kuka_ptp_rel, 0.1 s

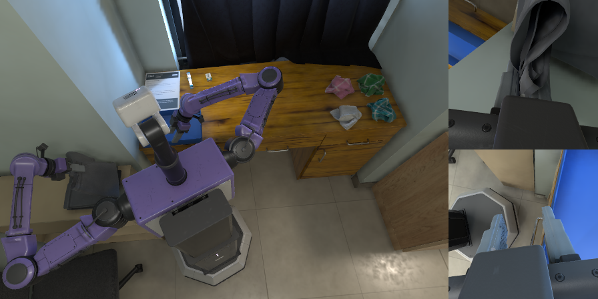R joints 124 57 56 135 -55 -48 -11, 364 -60 158, 3 57 -82, 100 -4 0, 45. L joints 97 104 99 126 -28 -105 -137, 362 347 226, 12 -43 -89, 28 88 -39, 14. Torso joints 667. Base. Camera -318 -15 1179, 43 -19 -88, -47 -88 -4

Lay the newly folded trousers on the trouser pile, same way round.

R: PTP_REL {A1 0.01, A2 -0.08, A3 0.01, A4 -0.01, A5 -0.01, A6 0.02, A7 0.06}
L: PTP_REL {A1 -0.50, A2 -0.25, A3 -1.88, A4 -3.29, A5 1.74, A6 0.15, A7 -3.17}
L: GRIP(7.7)
